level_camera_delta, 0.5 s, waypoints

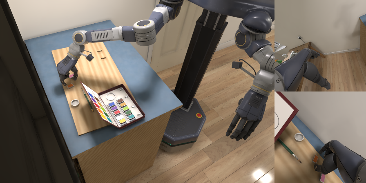R -282 823 739, 1 100 0, -73 1 -68, 26, tips 15 18 125, 15 75 126, 6 44 74, -10 40 66, -21 39 60. L 400 630 408, 0 100 0, 51 0 86, 96, tips 15 12 123, 21 -106 124, 4 -106 125, -13 -107 122, -28 -104 102. Base. Camera 877, 6 76 64, 100 -8 0

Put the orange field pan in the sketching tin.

R495508500500500501499t500500500i500500500m500500499r500500500l500500500 L500500500500500500500 B500500500
